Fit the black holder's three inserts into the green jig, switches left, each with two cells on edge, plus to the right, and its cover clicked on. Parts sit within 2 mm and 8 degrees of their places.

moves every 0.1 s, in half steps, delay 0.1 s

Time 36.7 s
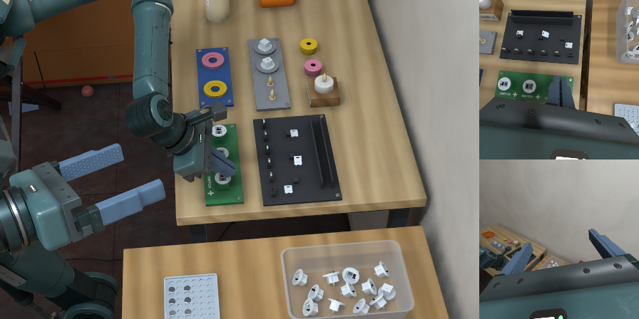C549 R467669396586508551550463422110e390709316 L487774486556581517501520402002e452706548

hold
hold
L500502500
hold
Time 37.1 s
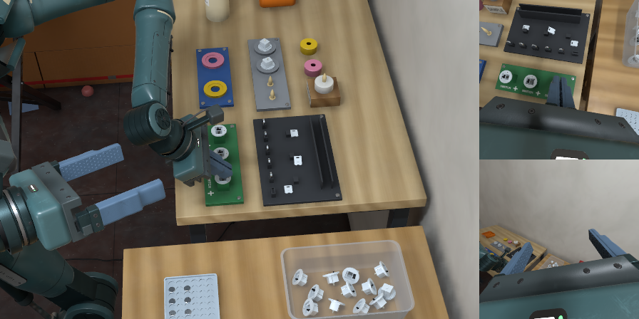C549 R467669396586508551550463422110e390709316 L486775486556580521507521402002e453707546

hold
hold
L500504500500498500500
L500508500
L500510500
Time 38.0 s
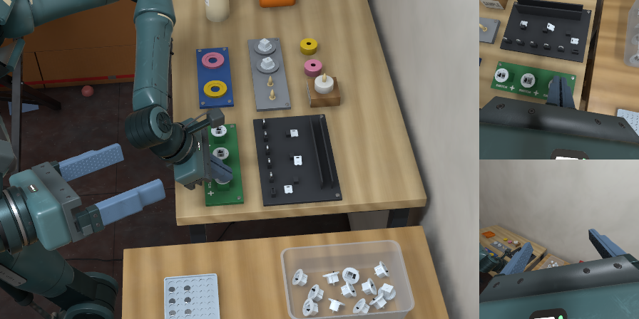C549 R467669396586508551550463422110e390709316 L486778486555581519508518402002e453709546

L499502502466500496500
L499500502476500497500
L500500500490500499500
hold
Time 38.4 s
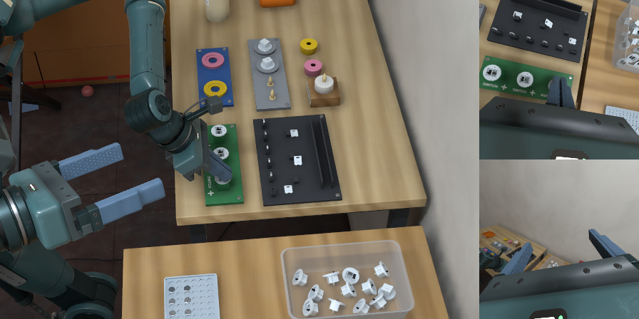C549 R467669396586508551550463422110e390709316 L486778486557582505508500400002e446710555

hold
L500500500500500500510
hold
hold
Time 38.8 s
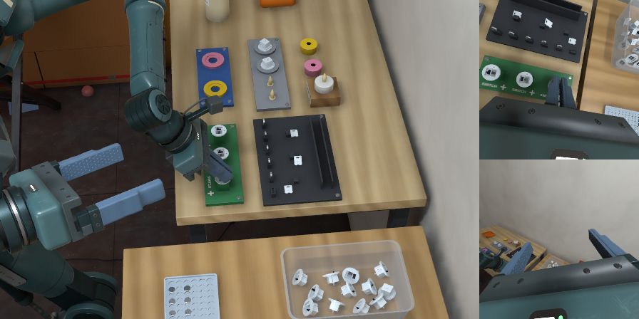C549 R467669396586508551550463422110e390709316 L486778486557582504508500400009e446710555

hold
hold
hold
L506492500500512500500
L512484502500528500500
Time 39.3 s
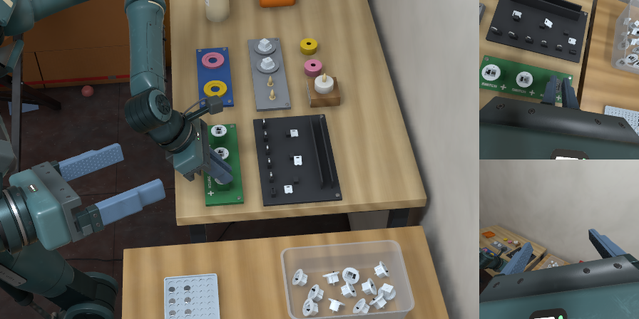C549 R467669396586508551550463422110e390709316 L486778486557582504508500400012e446710555

L522484503500548500500e467472540
L530492503500566500500e459468544
L537496501500576500500e461470540
L535498500500578500500e470470530
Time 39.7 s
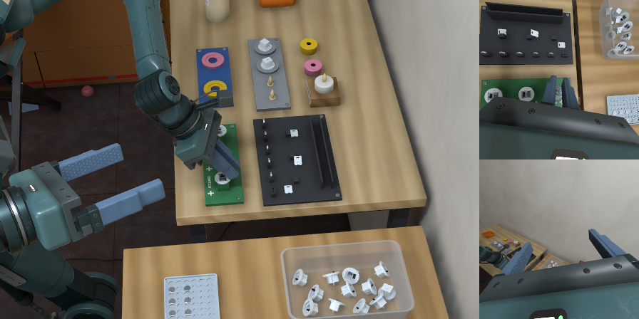C549 R467669396586508551550463422110e390709316 L490776486555583487477500403012e440705562

Re500500500 L529498501500568500500e486466512
L525498501498560499500e498464499
L523498501498554499500e506470494
L522500503501550498500e509488492
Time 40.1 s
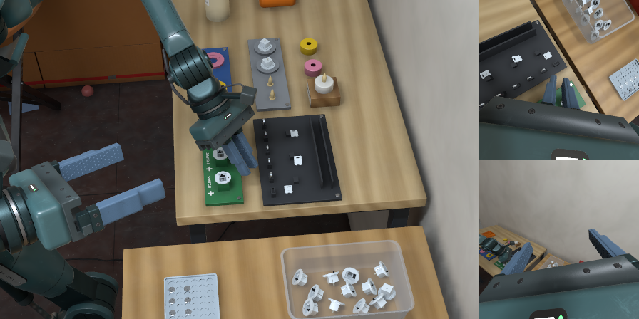C549 R467669396586508550550463422110e390709316 L497775487542583462434499425012e437698565

Re500500500 L520502502501548498500e506516495
L518504501500548500500e501544496
L520504502500552500500e506554494
L522504503500558500500
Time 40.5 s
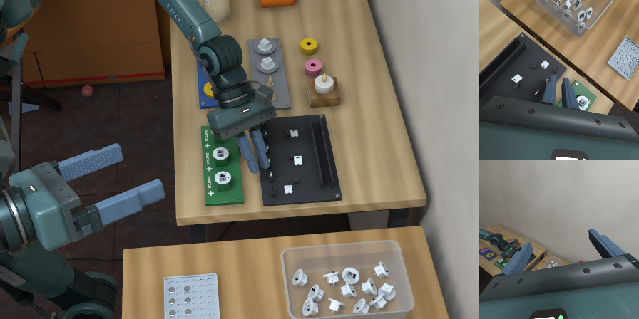C549 R467669396586508551550463422110e390709316 L501776487527582450412499452012e438701564

L518506501498554499500
L515506500498542499500
L508510500501526498500
L504514501501514498500
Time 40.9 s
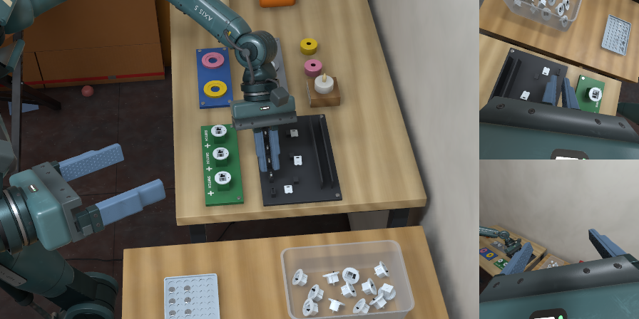C549 R467669396586508550550463422110e390709316 L506777488507582443401499486012e442708559

L502512501
L502508501500502500500
L500502500
hold
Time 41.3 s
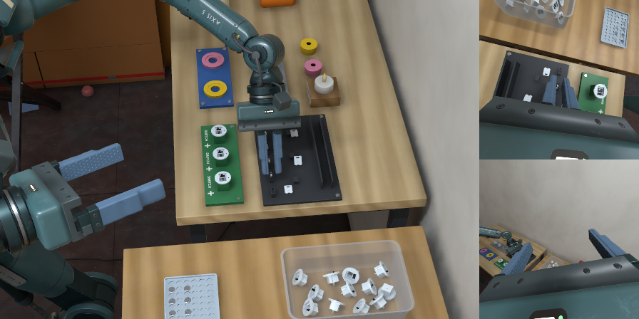C549 R467669396586508551550463422110e390709316 L506779488504582442400499492012e444710558

hold
L502504501
L500510500
L500512500
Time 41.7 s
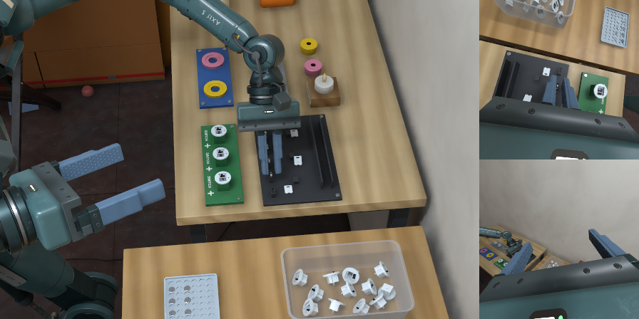C549 R467669396586508551550463422110e390709316 L506779488504582442400499492012e444710558

L500508500
L500504500
hold
L500502500500500500488
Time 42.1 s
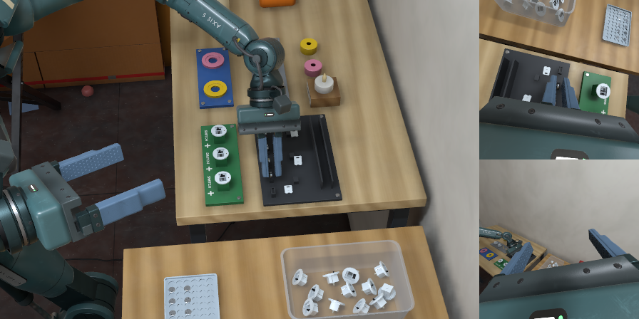C549 R467669396586508551550463422110e390709316 L506781488504582442400499492012e444711557

hold
hold
hold
hold
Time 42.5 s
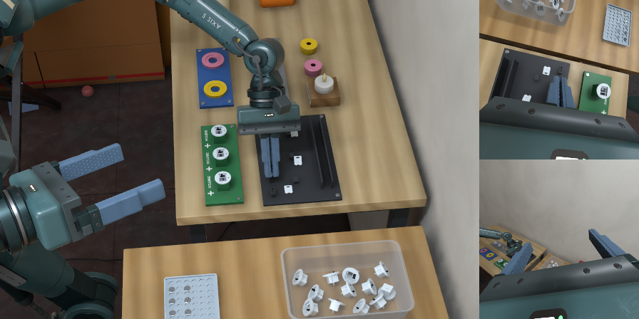C549 R467669396586508551550463422110e390709316 L506781488504582442400499492002e444711557

hold
L496484499502494499500
L492470498502484499500
L486470498506466495500
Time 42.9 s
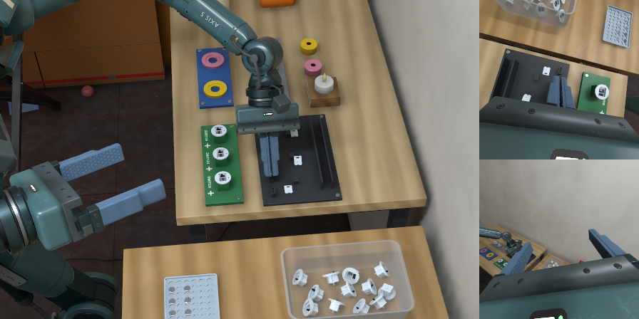C549 R467669396586508551550463422110e390709316 L506779488506582443401500489002e444710558

L479480500508450494500
L475488499509444492500
L476492497508448494500
L478494497508448494500
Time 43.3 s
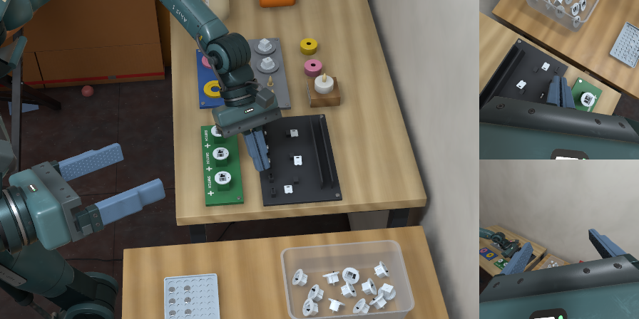C549 R467669396586508551550463422110e390709316 L501775487527584454410506457002e438703564

L478496497508446494500
L477496499506444494500
L477496499509440492500
L473498498509434490500
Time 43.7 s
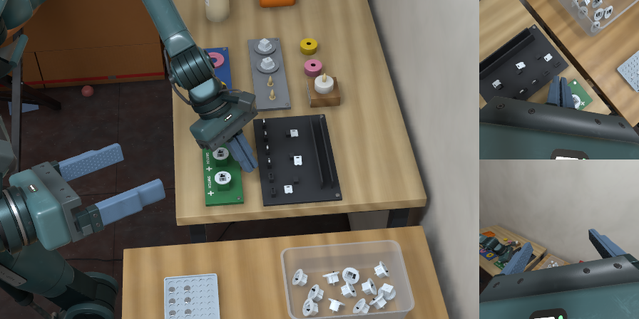C549 R467669396586508551550463422110e390709316 L496774487545585473432513427002e438701564

L471498498510430488500
L471498499509430490500
L473500500509434490500e553520437
L477502501509444492500e547518437
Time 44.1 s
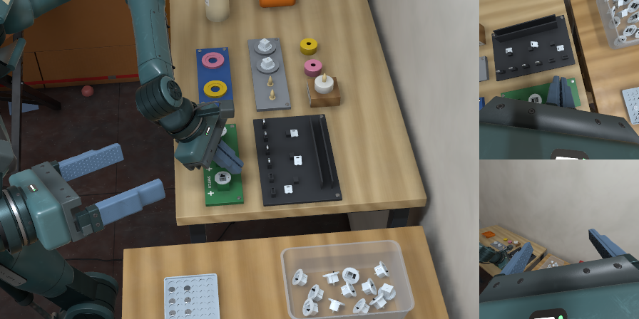C549 R467669396586508550550463422110e390709316 L490774487557582504475522406002e445706557

L481502500508456494500e537514448
L485502502505468497500
L489504501502478499500
L494508500502488499500
